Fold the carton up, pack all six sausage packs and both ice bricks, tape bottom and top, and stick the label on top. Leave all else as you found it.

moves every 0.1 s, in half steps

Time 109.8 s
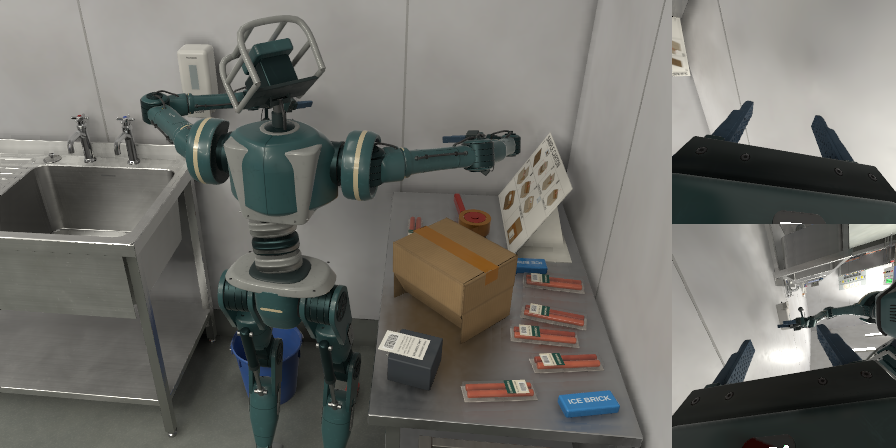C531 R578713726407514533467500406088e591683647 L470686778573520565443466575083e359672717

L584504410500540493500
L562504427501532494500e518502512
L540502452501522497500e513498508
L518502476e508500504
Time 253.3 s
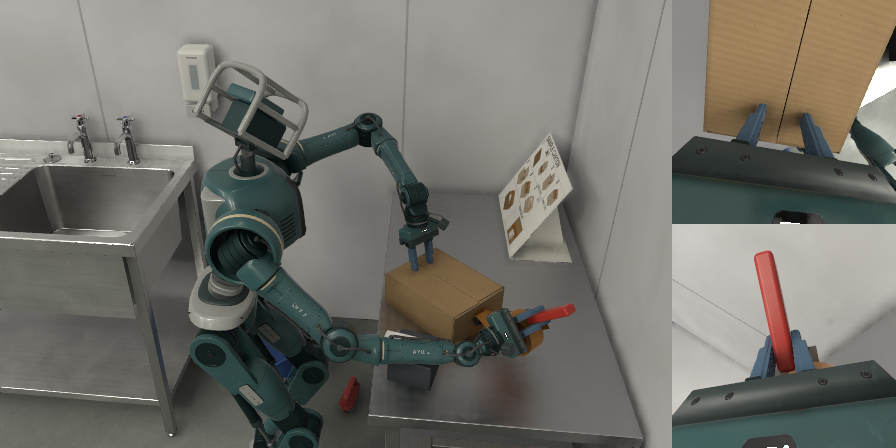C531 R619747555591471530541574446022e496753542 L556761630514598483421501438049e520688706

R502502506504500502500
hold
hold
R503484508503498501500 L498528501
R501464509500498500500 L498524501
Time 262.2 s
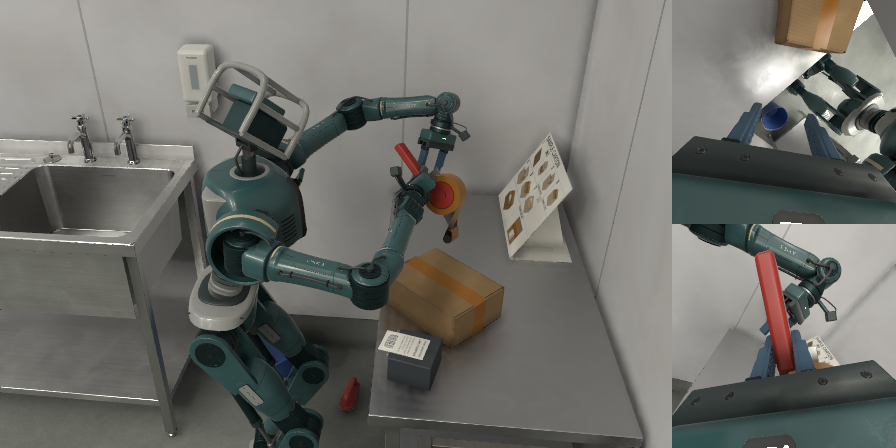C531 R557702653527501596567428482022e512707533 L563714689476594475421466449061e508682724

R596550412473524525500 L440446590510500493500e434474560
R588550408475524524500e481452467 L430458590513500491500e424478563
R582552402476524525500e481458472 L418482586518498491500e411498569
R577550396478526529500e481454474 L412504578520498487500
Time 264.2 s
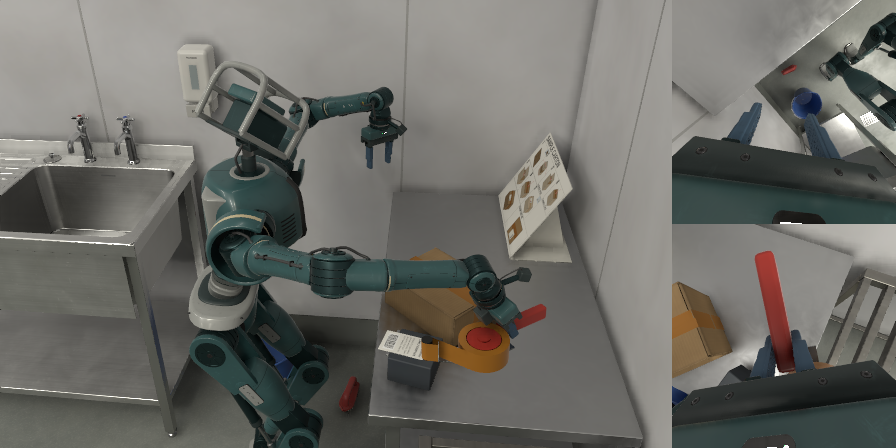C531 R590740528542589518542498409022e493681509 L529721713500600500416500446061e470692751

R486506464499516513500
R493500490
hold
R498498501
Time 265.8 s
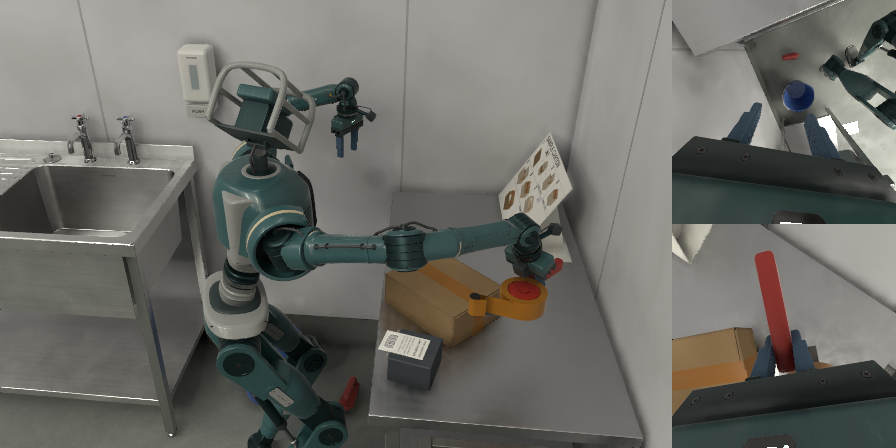C531 R620741580532591528566500425022e531682531 L502721738500600500438500421061e437692755

B513498576
B513498580
B514498582
B514498583
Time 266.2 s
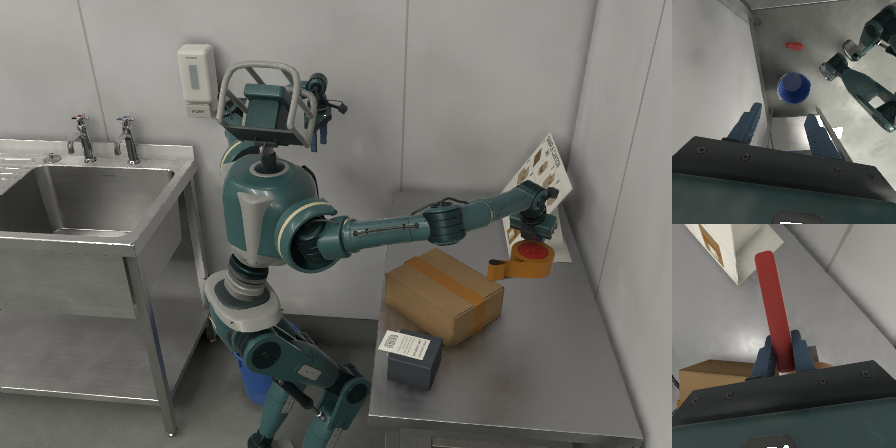C531 R630740624524591535582500442022e555682556 L478721751500600500459500409061e410692752

B514498584
B514498584
B514498583
B514498580
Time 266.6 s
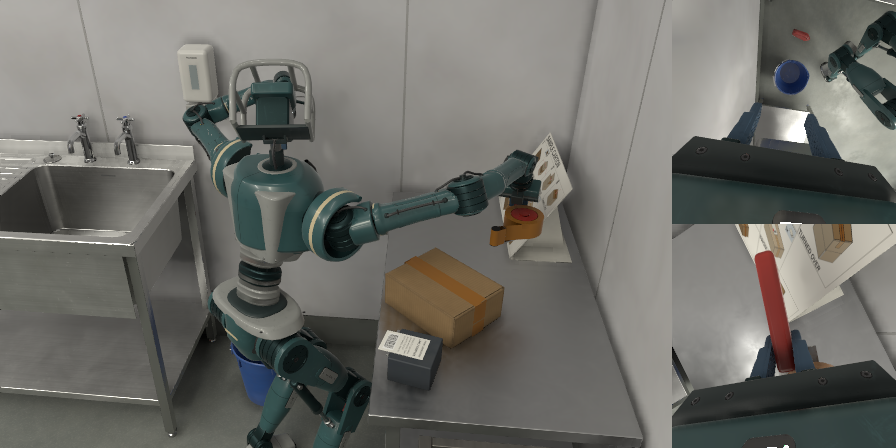C531 R629741672515591540593500464022e573682587 L450721757500600500483500402061e385692741

B514498578
R499498498498500501500 B513499574
B512499570
B511499565
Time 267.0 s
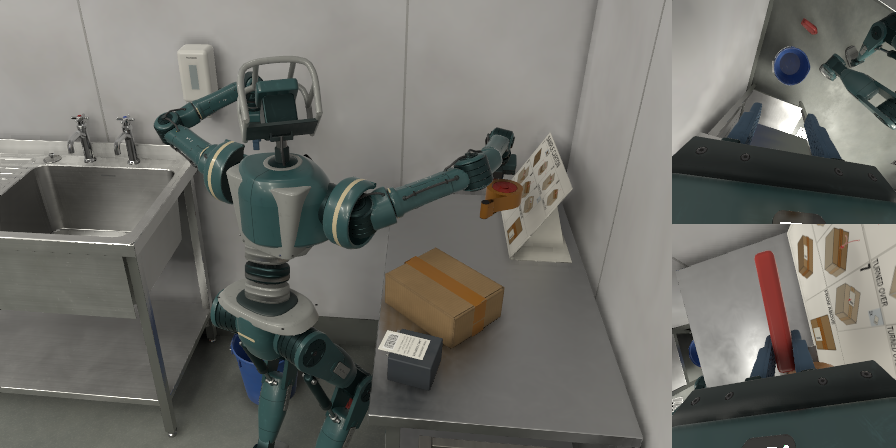C531 R618741713506591542599500485022e582682619 L426721757500600500504500400061e365692727

B510498559
B508498552
B507499546
B506499539
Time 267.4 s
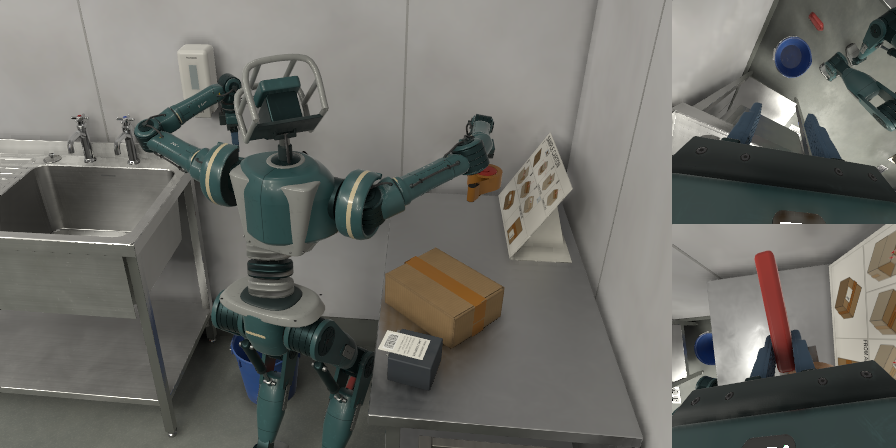C531 R606741739499591542600500501022e585682642 L409721753500600500519500402061e352692713

B505499531
B504499523
R501496497 B503499514
B501500506
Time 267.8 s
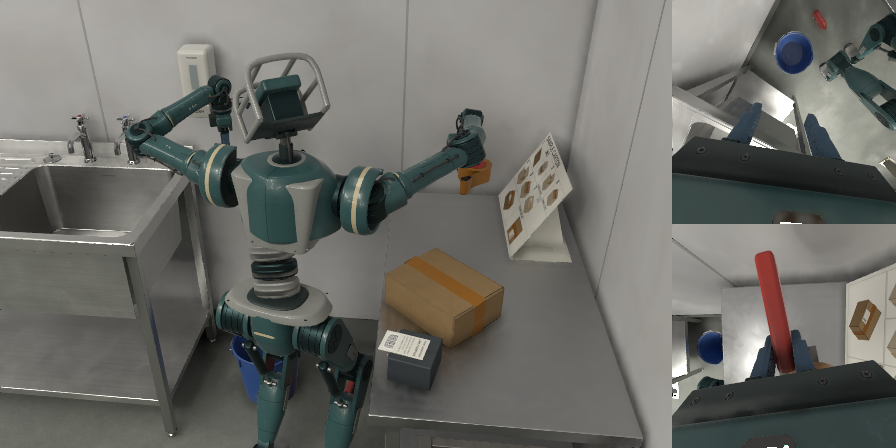C531 R600740749497591542600500507022e585682652 L402721751500600500525500403061e348692707

hold
R499496498499500498500
hold
hold
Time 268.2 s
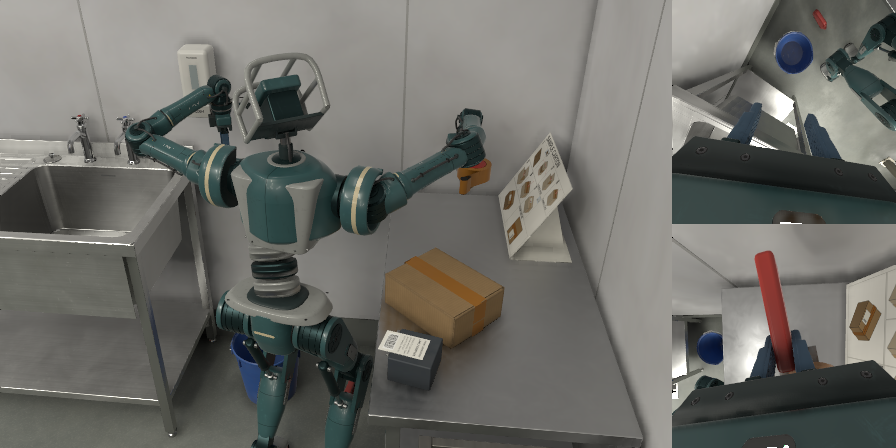C531 R600740749497591542600500507022e584682652 L402721751500600500525500403061e348692707

R500522500
R498550501
R498582501
R498602501
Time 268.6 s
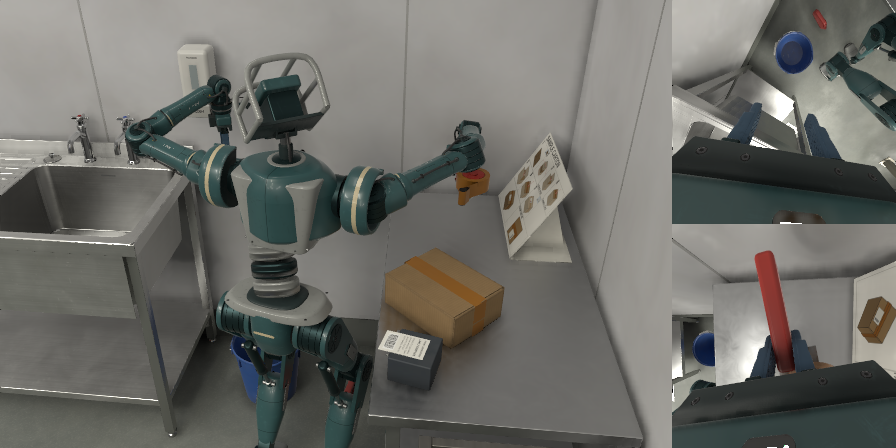C531 R599753749497591542600500507022e585686654 L402721751500600500525500403061e348692707

R497612499
R497614499
R498612501
R498608501
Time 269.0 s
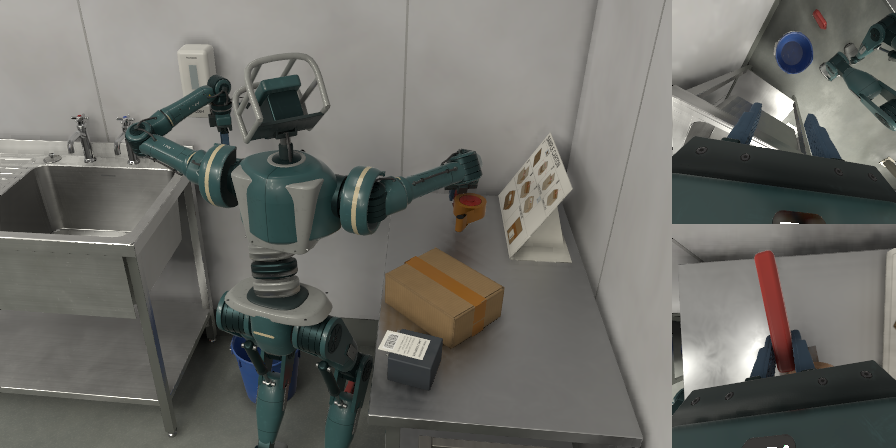C531 R599775749497591542600500507022e585698657 L402721751500600500525500403061e348692707

R500576500
R501542497
R499514498
R497510499500500500523e497502507
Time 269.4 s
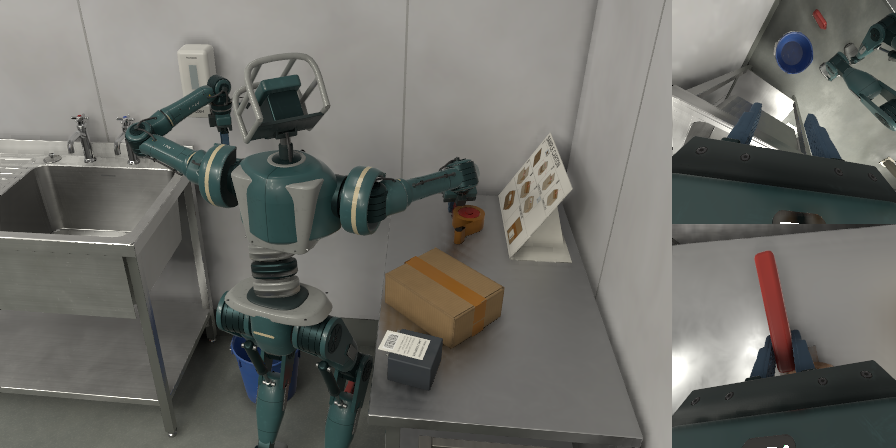C531 R599787749497590543600500507022e584705660 L402721751500600500525500403061e348692707

R500504500e497496509
Re498496504
hold
hold
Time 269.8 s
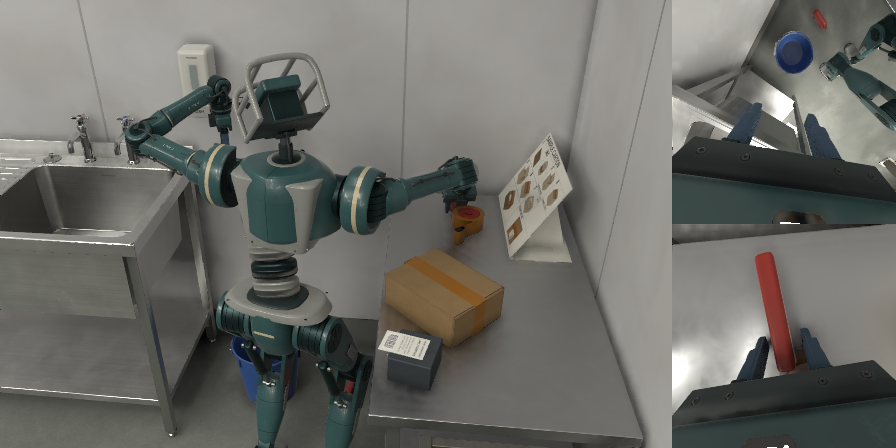C531 R599788749497590543600500507045e583705660 L402721751500600500525500403061e347692707

hold
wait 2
R500482500
R500458500
R500432500
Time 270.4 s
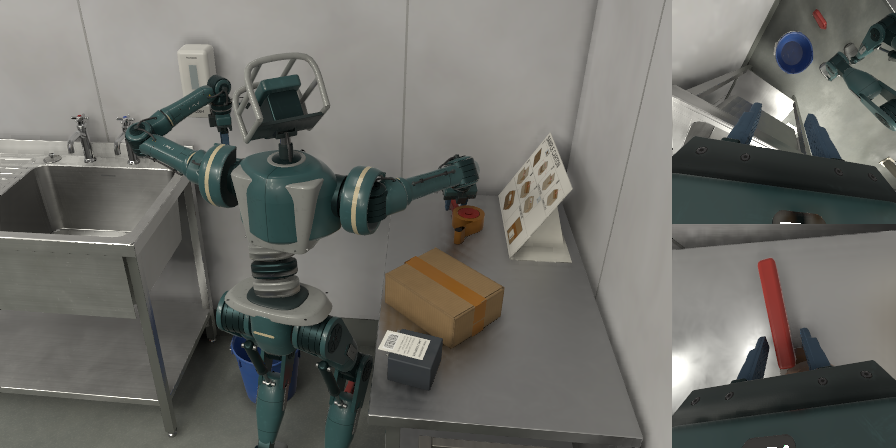C531 R599784749497590543600500507045e584702659 L402721751500600500525500403061e348692707

R499416498
R499408498
R490412499496494498488
R447442504488466489500
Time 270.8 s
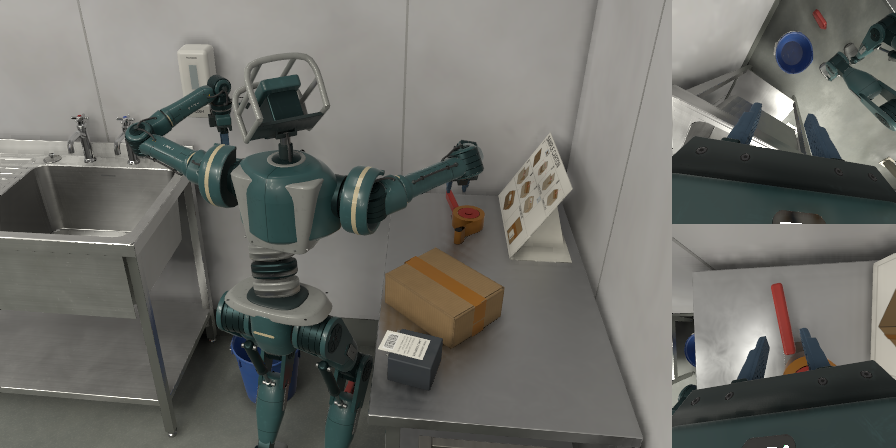C531 R598765749497591542600499508040e585692656 L402721751500600500525500403061e348692707

R401474506478436478500
R379490502474418472500
R380490493473412470500e460468548
R391488484473412470500e458466545
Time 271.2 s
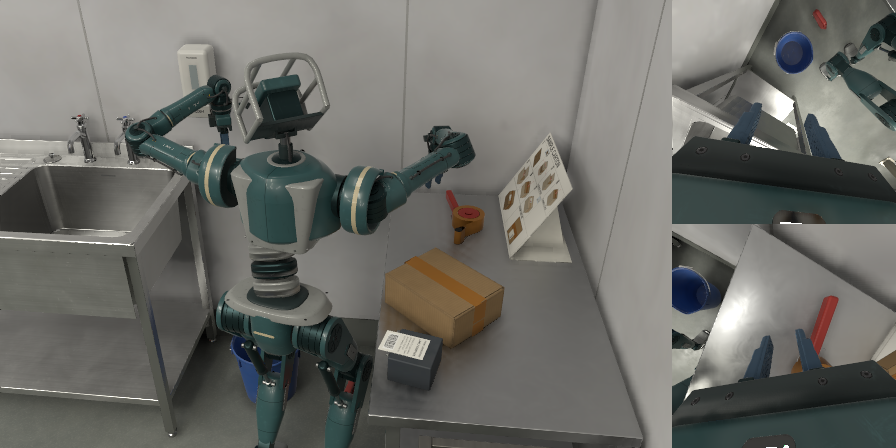C531 R575761749497597523579488560033e579686664 L402721751500600500525500403061e348692707

R399486478470412469500e454468543
R409484472469414468500e453470541
R417480469469414468500e451468538
R426478465467414469500e448466534
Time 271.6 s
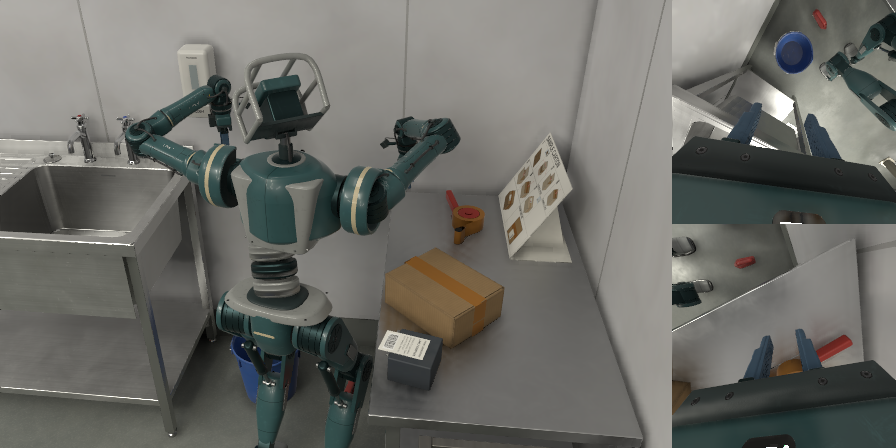C531 R556757743511599503523494597033e569679673 L402721751500600500525500403061e348692707

R434476462465416468500
R443472461462418465500
R448468462461418463500
R456464462458420463500
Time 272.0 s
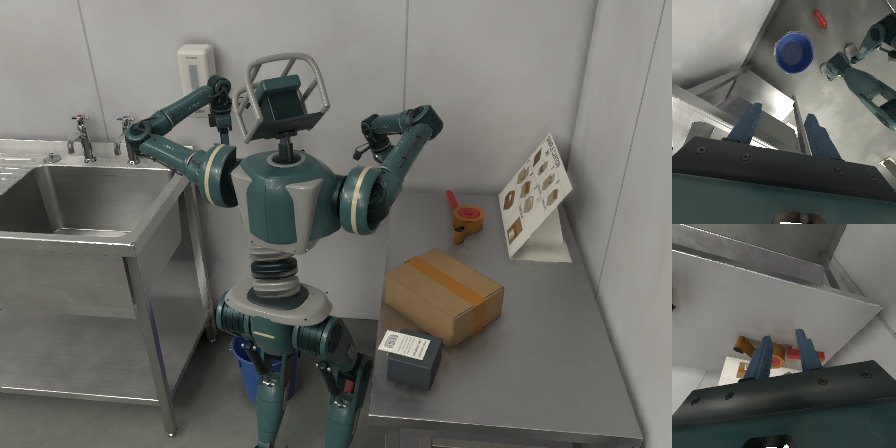C531 R543751735538592492464522590033e557672679 L402721751500600500525500403061e348692707

R461462463455424461500
R465458466452428457500
R465454468451430456500e422468516
R466448470449432452500
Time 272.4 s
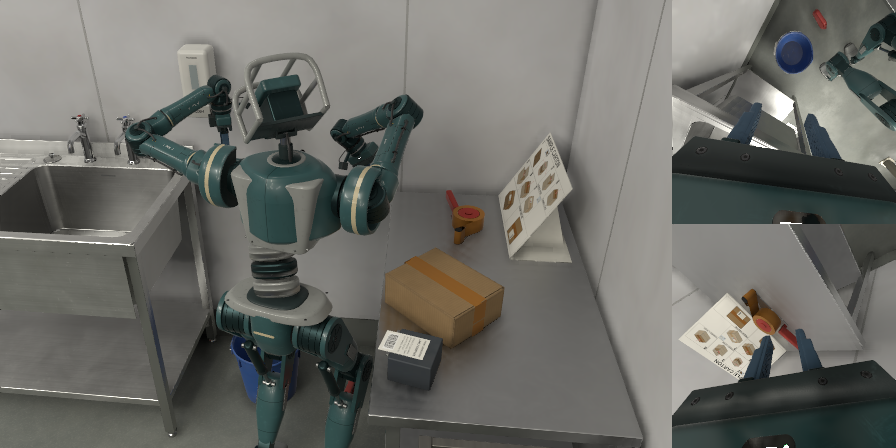C531 R536743729565576492438558553033e542665683 L402721751500600500525500403061e348692707

R468446471448438451500
R475454476457452457500
R480466484469468468500
R490482492483484482500
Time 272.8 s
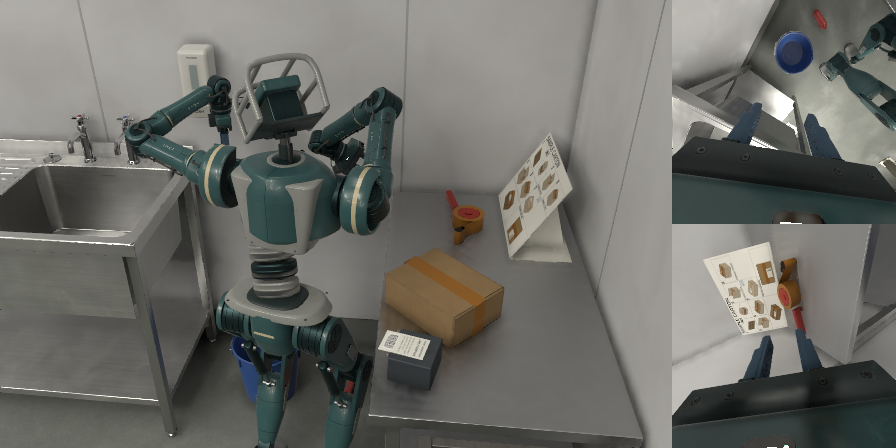C531 R530732723588547504453588501033e529661684 L402721751500600500525500403061e348692707

hold
hold
R500500500
hold
B496499498
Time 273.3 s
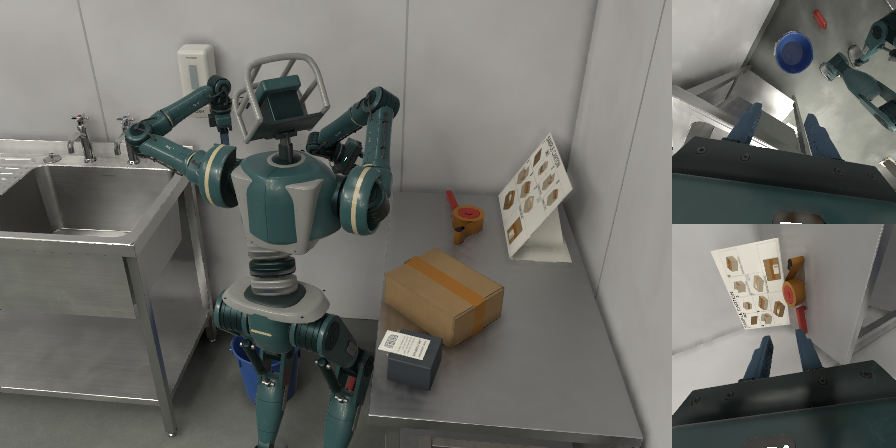C531 R529731723589545504455589497033e528661684 L402721751500600500525500403061e348692707

B488497494
B480495490
B472494486
B464492482
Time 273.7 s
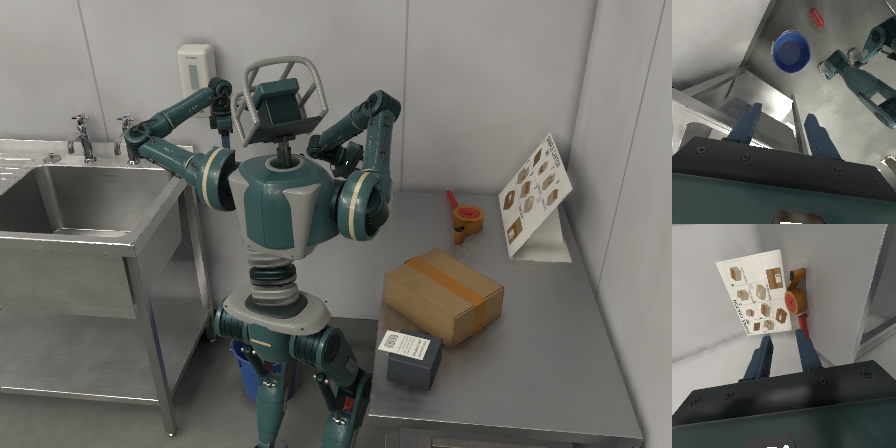C531 R530731713589545502455589499033e528661674 L404721745500600500523500403061e348692702

B457490478
B450489474
B445488472
B440487470
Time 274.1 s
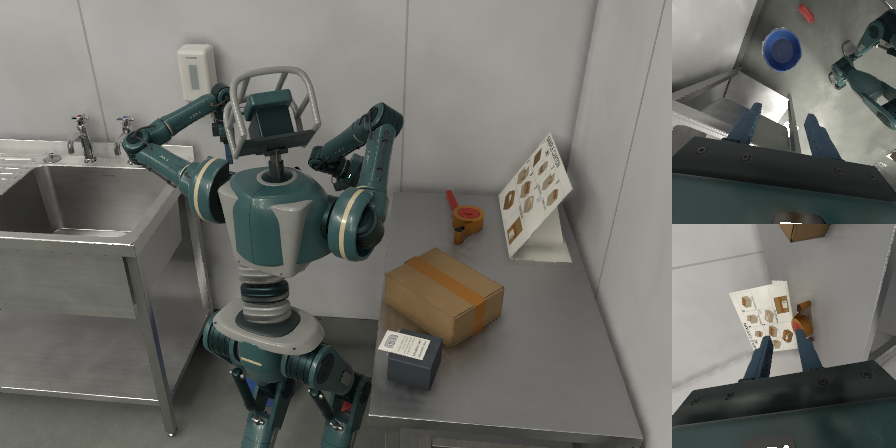C531 R532731691589545496455589502033e527661648 L408721730500600500516500401061e350692689

B436486468
B433486466
B431486464
B430486464
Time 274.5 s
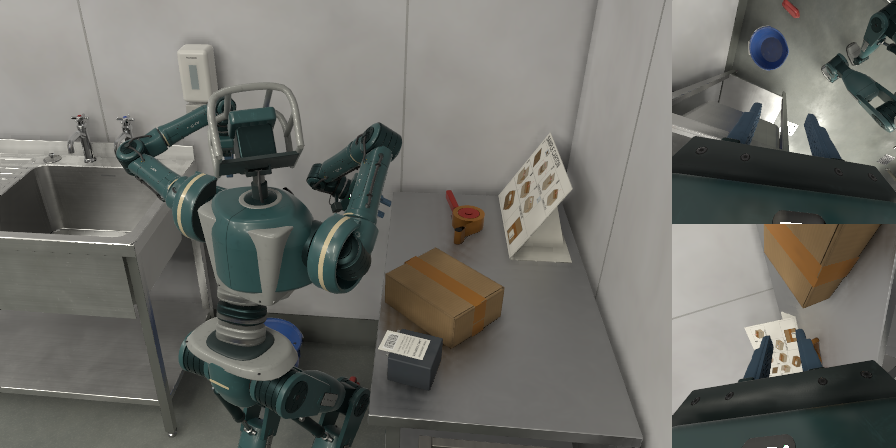C531 R531731651588545487455589507033e522661613 L413721704500600500505500400061e350692671

B430485464
B432485465
B434486466
B437487468
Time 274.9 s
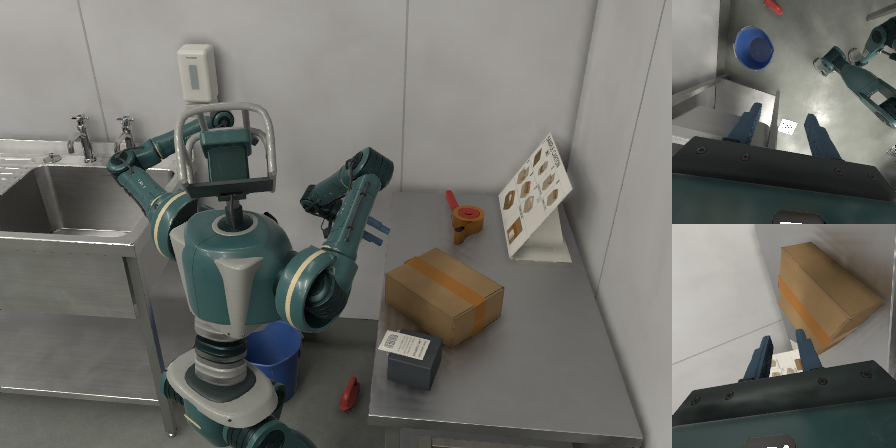C531 R527731614586545477456589511033e514661577 L414721679500600500495500400061e349692653

B440487470
B445488472
B451489475
B458491479
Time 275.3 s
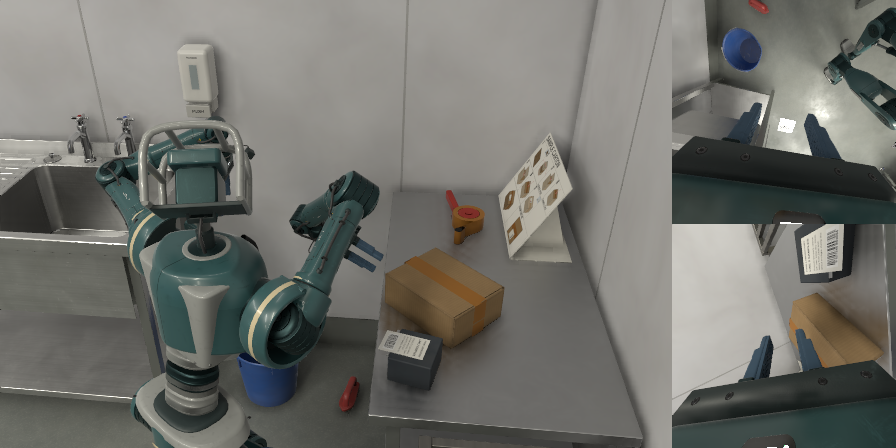C531 R520731584584545470457589515033e504661549 L414721658500600501486501401061e346692639

B465492482
B473494486
B481496490
B489497494
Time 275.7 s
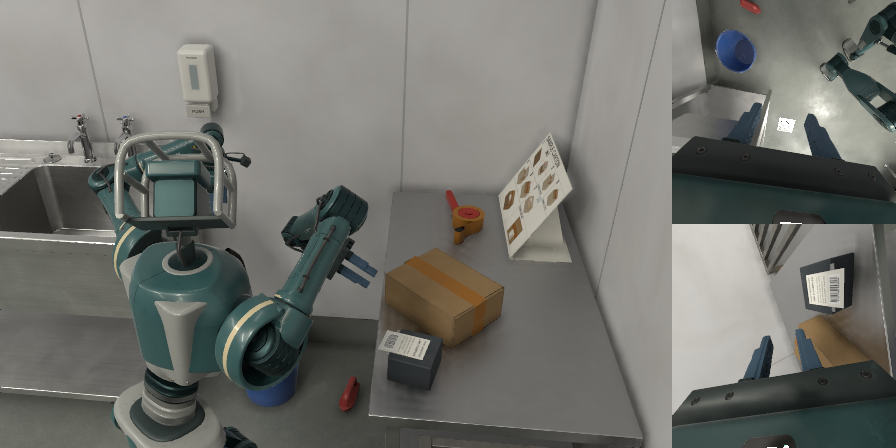C531 R516731569583545467458589517033e498661534 L412721648500600501482501402061e344692631

hold
hold
hold
hold
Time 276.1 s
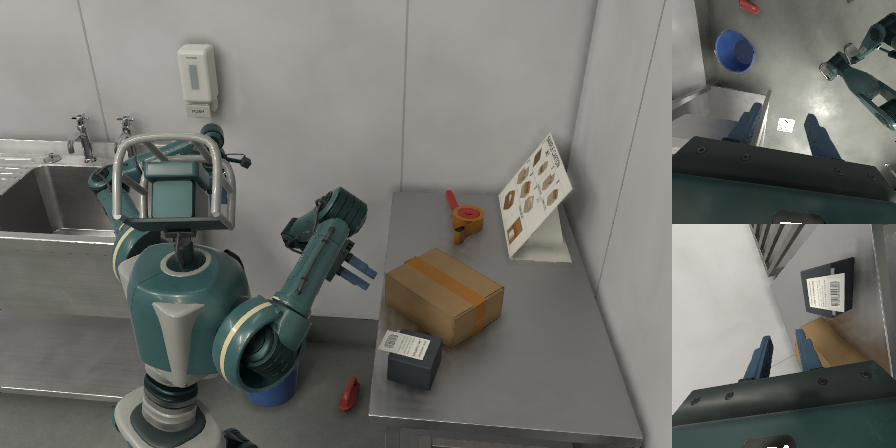C531 R516731568582545466458589517033e498661533 L413721647500600500482500402061e344692631

hold
hold
hold
R498522497
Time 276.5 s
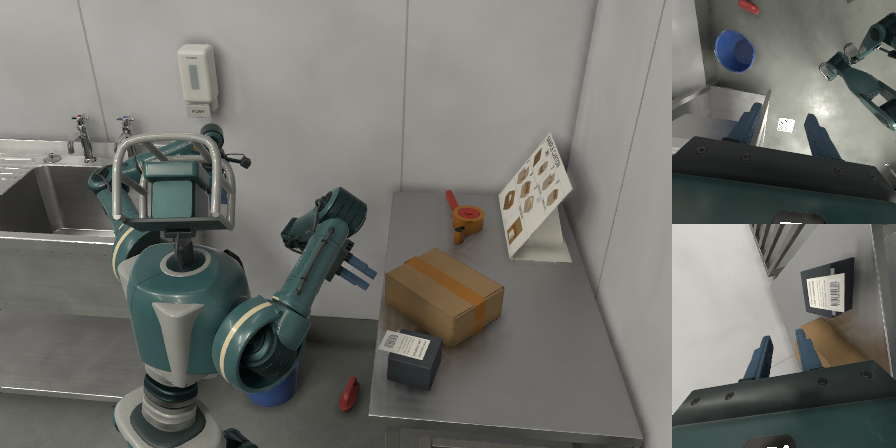C531 R515731568582545466458589517033e498661533 L413721647500600500482500402061e344692631

R497548492
R498576489500498500500
R497592485
R496582486500498500500
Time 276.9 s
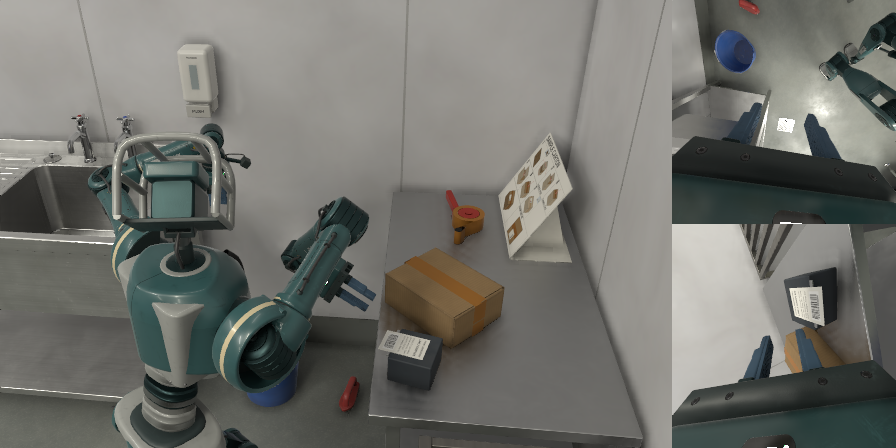C531 R515748565583545467458589516033e499669538 L413721647500600500482500402061e344692630

R496560491
R498532497
R499510498
hold
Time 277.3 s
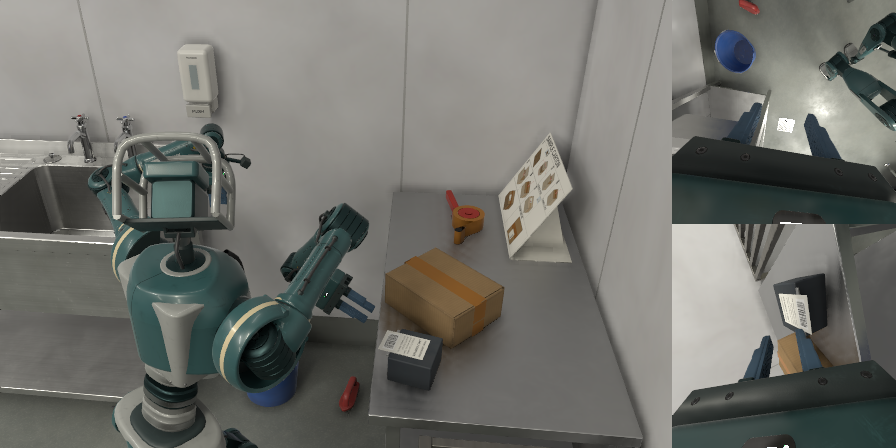C531 R514754564583545467458589516033e499674541 L413721647500600500482500402061e344692630

hold
R503516501
R506534498
R509552496500502500500e519546507
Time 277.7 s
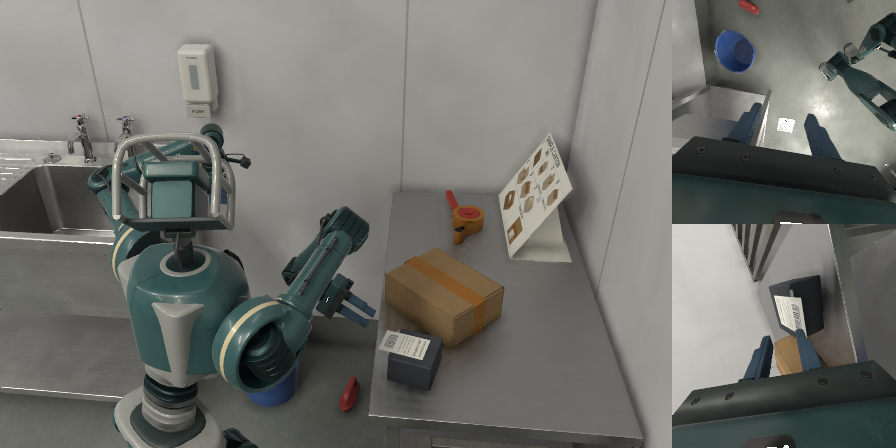C531 R515758564583545467458589516033e499676541 L413721647500600500482500402061e344692630

R516564494e525558505
R529564490e526552499
R541550485e524534493
R536530486501500502500e521512488
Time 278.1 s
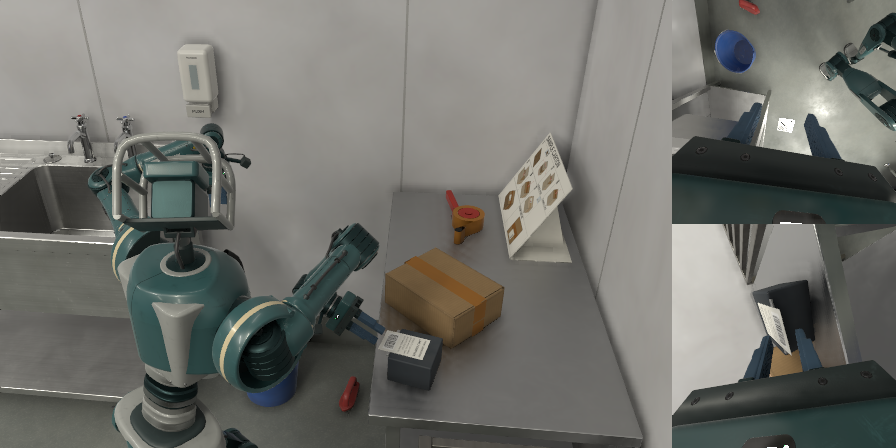C531 R522770561583545466458589517033e505687542 L413721647500600500482500402061e344692630

R527514489
R517504493
R509500496
hold
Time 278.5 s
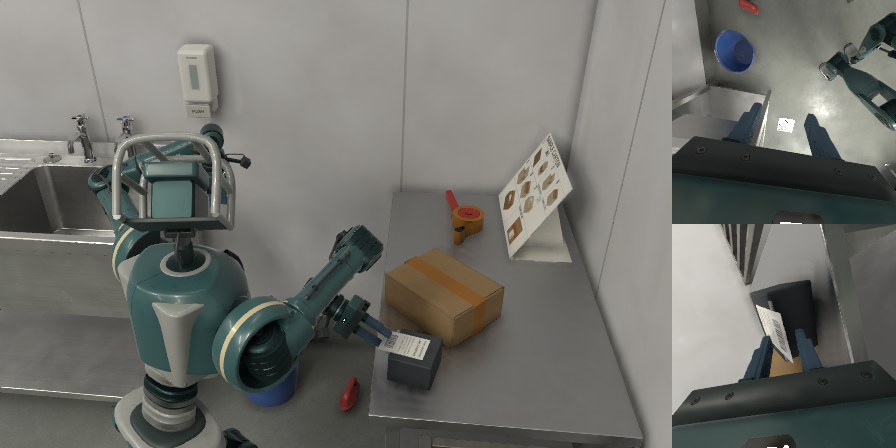C531 R525771560582546466457589517033e507687540 L413721647500600500482500402061e344692630

R502500499
R500500500500500500467
hold
hold
hold
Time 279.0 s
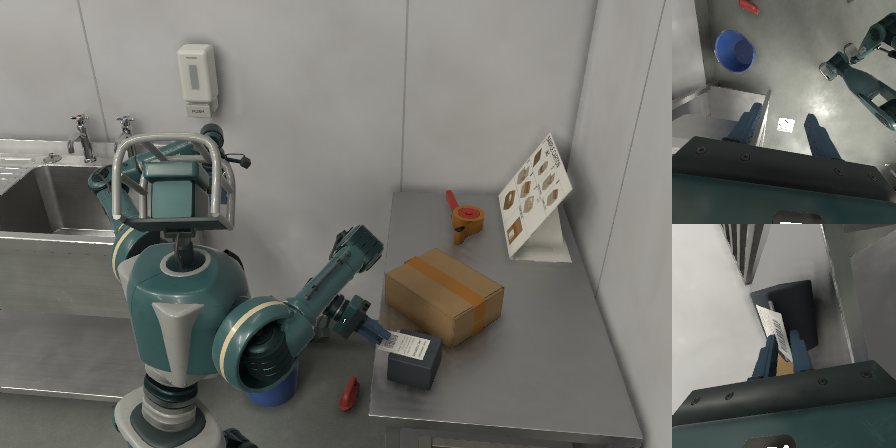C531 R525771560582546466457589517014e507687540 L413721647500600500482500402061e344692630

hold
hold
hold
R500510500
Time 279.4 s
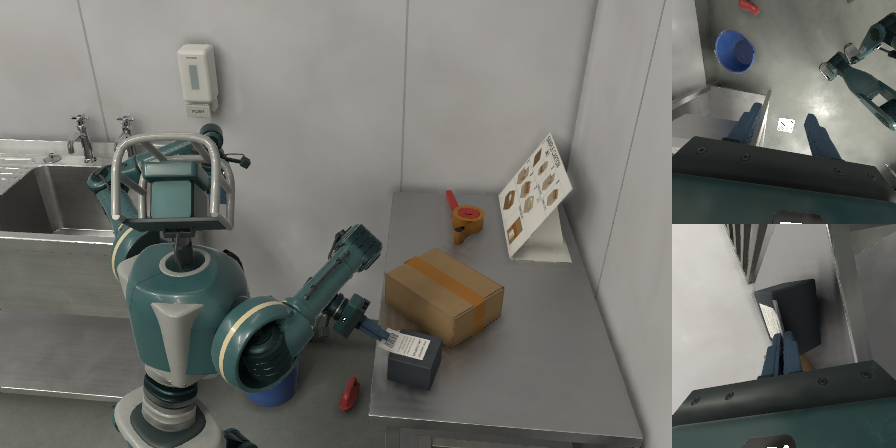C531 R525770560583544466459590516003e506687540 L412721647500600500482501402061e344692630

hold
hold
R494502502
R489490505
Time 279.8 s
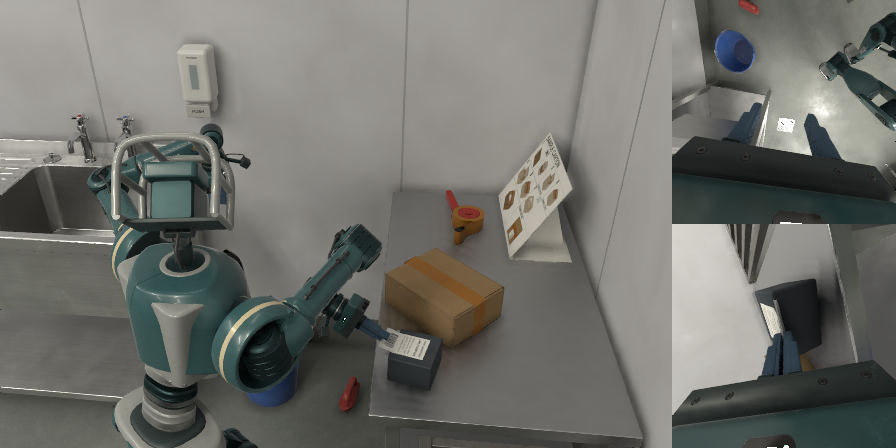C531 R525769560584543466460590516002e506686540 L412721647500600500482500402061e344692630

R481472508506500508500
R473452511506500513500
R484426506506502513500
R496416501506502513500
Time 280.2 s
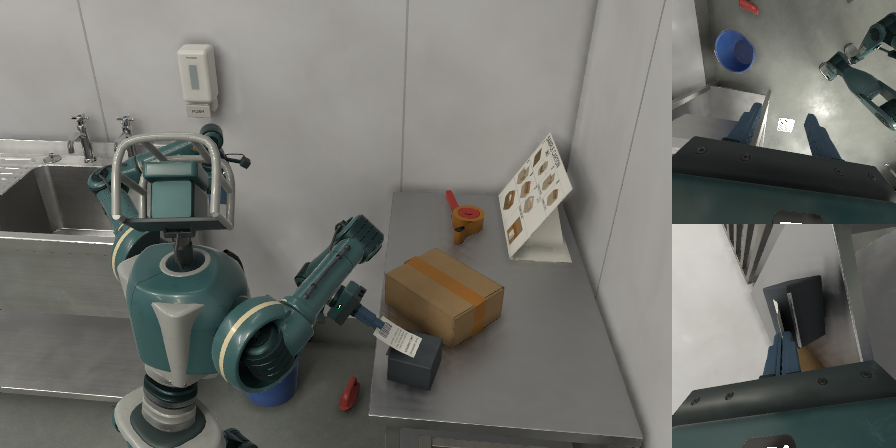C531 R522762561581549467455587518000e507677536 L412721647500600500482500402061e344692630

R497410499506500513500
R496410501504500514500
R496410501504500514500
R497414499504500514500
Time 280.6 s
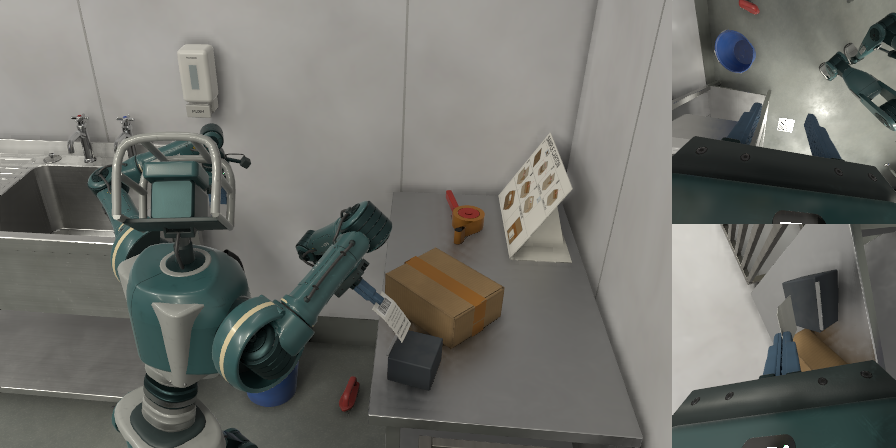C531 R521740562575560470445580523000e510664525 L413721647500600500482500402061e344692630

R497430499504500509500
R500450500503500508500
R501474502
hold
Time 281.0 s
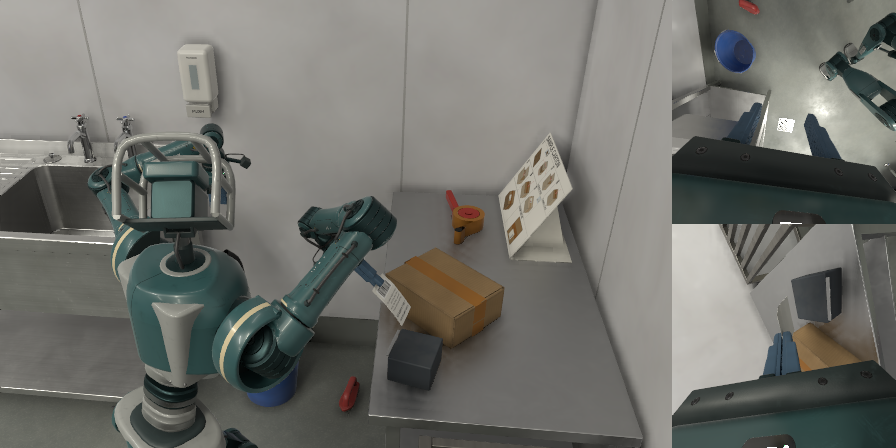C531 R521729562571565472440576524000e511658518 L413721647500600500482500402061e344692630

R500500500
hold
R497502499502502499500
R494510502509512503500
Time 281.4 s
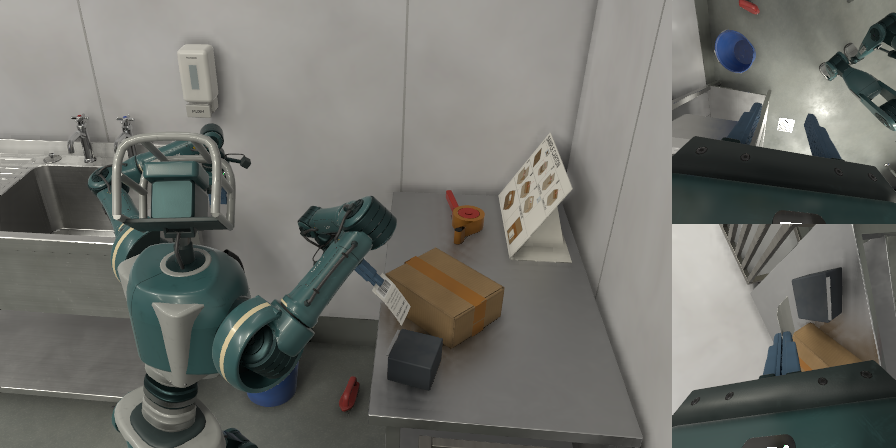C531 R520729562571565471440576525000e511658518 L413721647500600500482500402061e344692630

R486520504518522509500
R479528509530534516500
R472534509538546521500e517516493
R469536511539554522500e517516493
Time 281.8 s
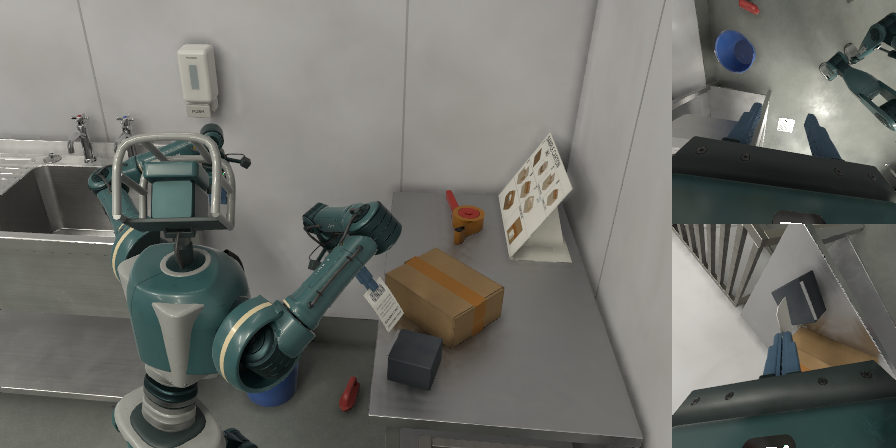C531 R516734563556577470443562553000e514661517 L413721647500600500482500402061e344692630

R466534513536558522500
R465530516533558521500
R465524516529560522500
R465520516524562522500
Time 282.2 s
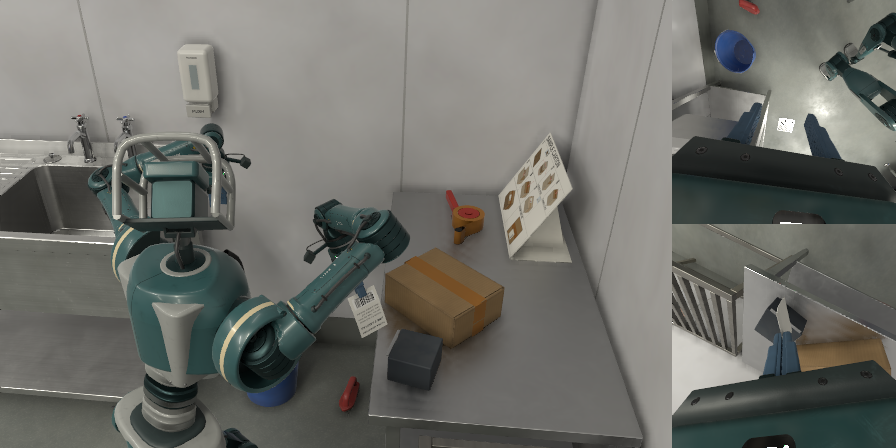C531 R509741566530591472467538586000e518665516 L413721647500600500482500402061e344692630

R467516519522562522500
R468512521519564521500e513514491
R468510521516564521500e512512489
R471506522513564523500e514514488
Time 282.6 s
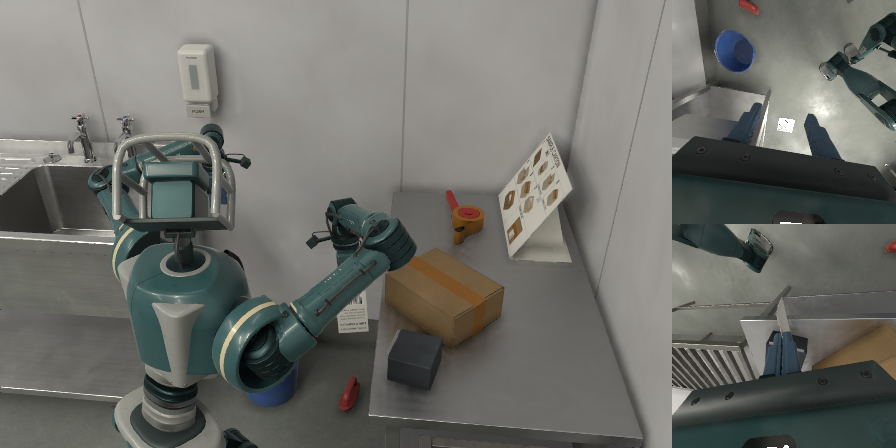C531 R501744571503597477507523597000e521669514 L413721647500600500482500402061e344692630

R473502525508566523500
R476498525507566524500
R478496524504564524500
R482492527501564526500
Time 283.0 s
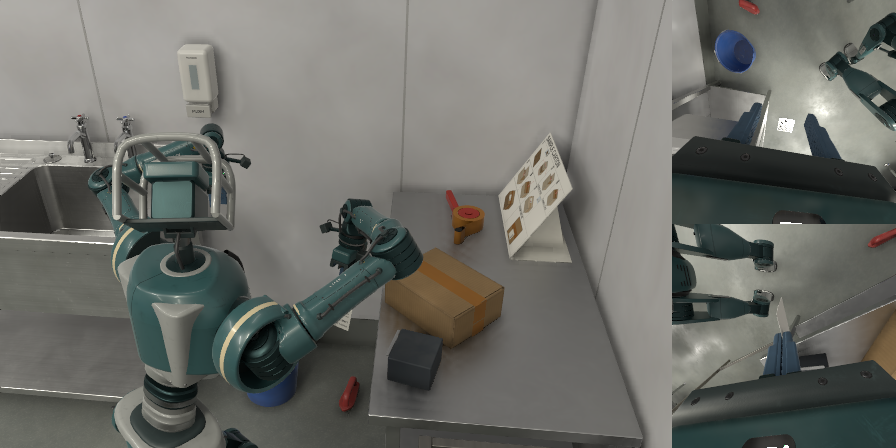C531 R496743576477596487548523584000e524672512 L413721647500600500482500402061e344692631

R483490528496566527500
R487488528494564528500e511510491
R492486527493562529500
R497484528488562529500
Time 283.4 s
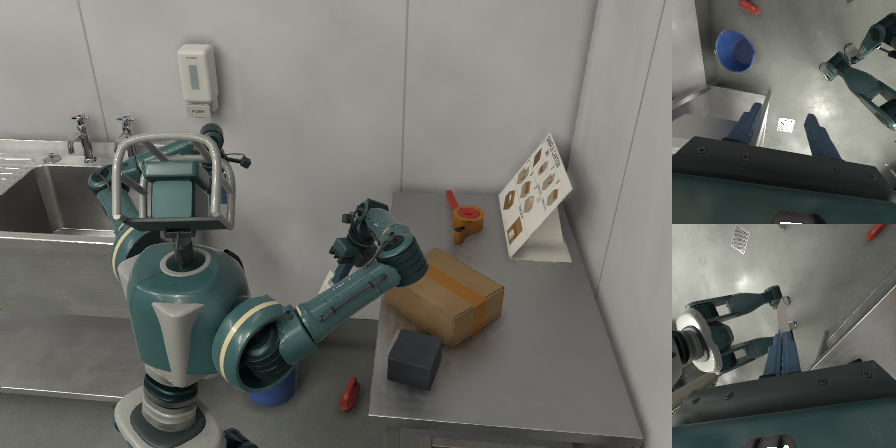C531 R493741582455589499576539552000e527675509 L413721647500600500482500402061e344692630

R498482530487562530500
R503478529485560532500
R507478529484558534500
R512478528483556535500e508512487
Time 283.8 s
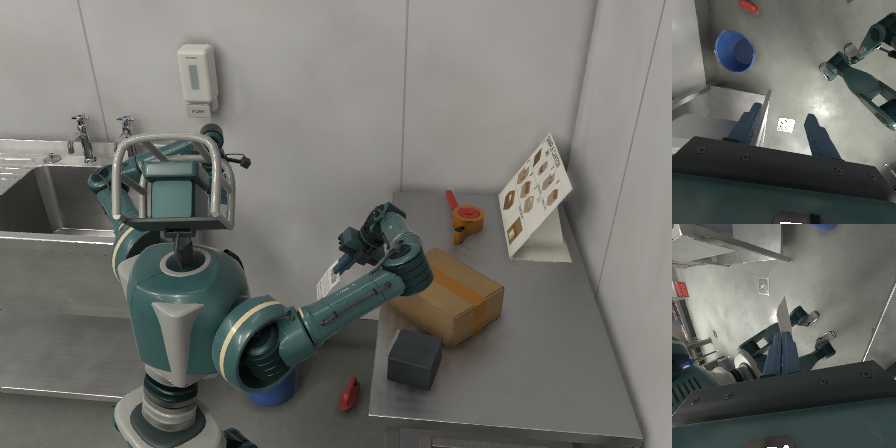C531 R494737588438577514578561511000e529679507 L413721647500600500482500402061e344692630

R516478528480554535500
R514480522483544528500
R513486516488532522500
R507494507494516513500
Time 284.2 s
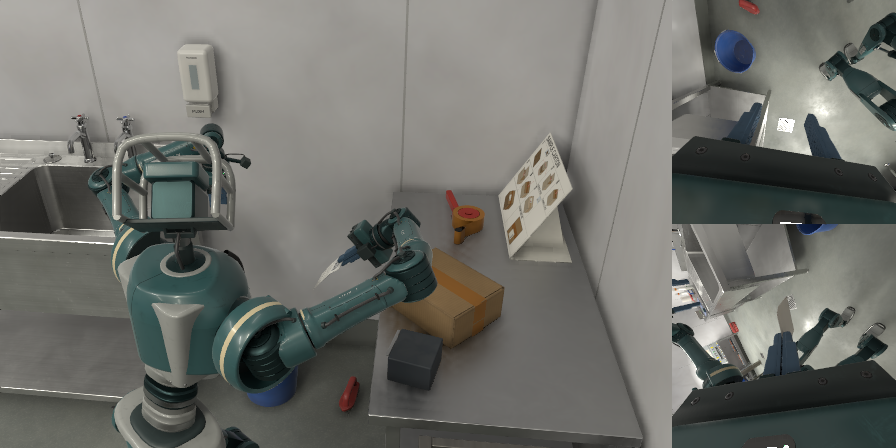C531 R496733593430567526564575480000e531681505 L413721647500600500482500402061e344692631

hold
R500500500500500500500
hold
B501500499
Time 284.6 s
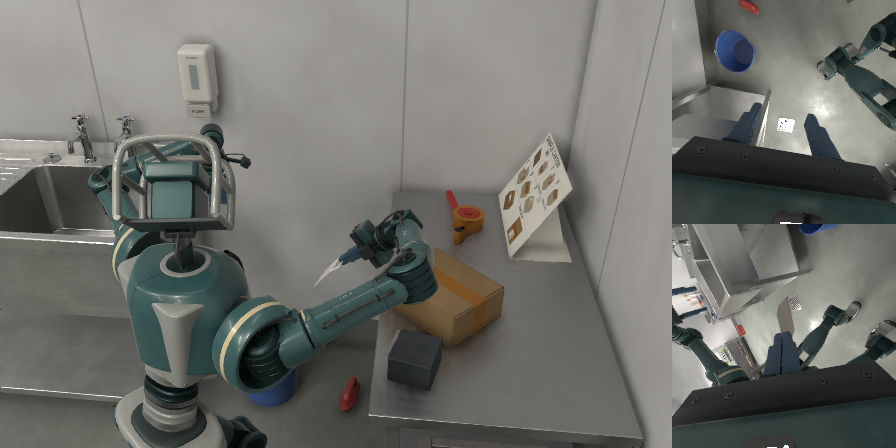C531 R497732593429564528560577476000e531681504 L413721647500600500482500402061e344692631

B505503494
B512508485
B521515474
B529520464
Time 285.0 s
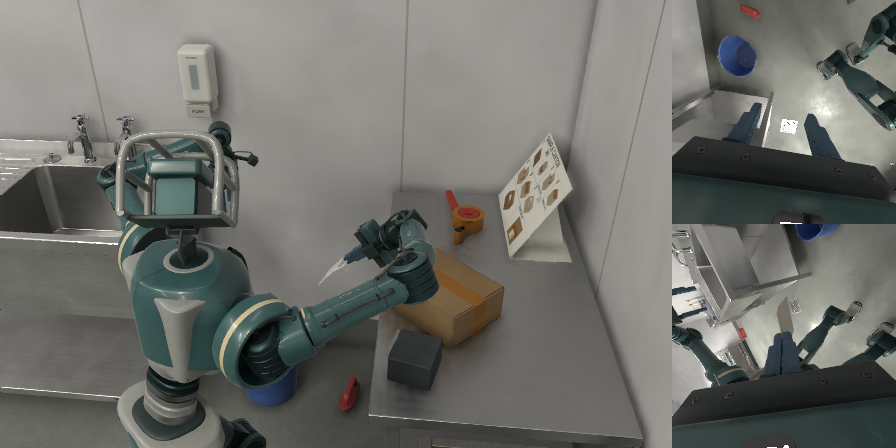C531 R502732595430564532559577474000e532681505 L419721652500600501478501403061e351692639

B536524454
B542528447
B547530441
B551532437
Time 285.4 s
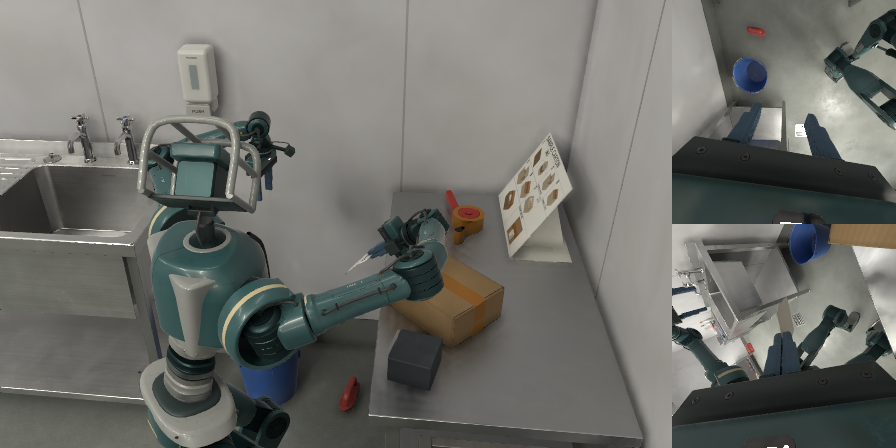C531 R519732601436564542554577465000e535681507 L446721670500600500463500407061e376692667

B552533435
B551533436
B549531438
B546529442
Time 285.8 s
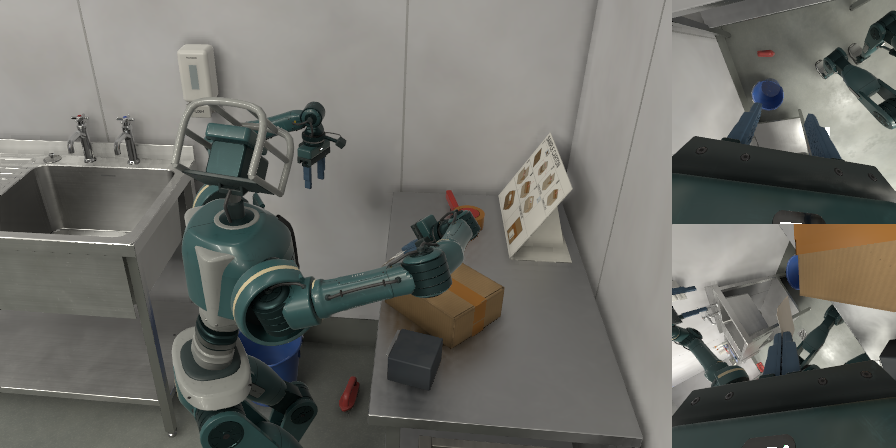C531 R542732604445564553547577456000e539681509 L483721686500600500446500416061e414692696

B542526448
B535523456
B527519465
R497498499 B519513475
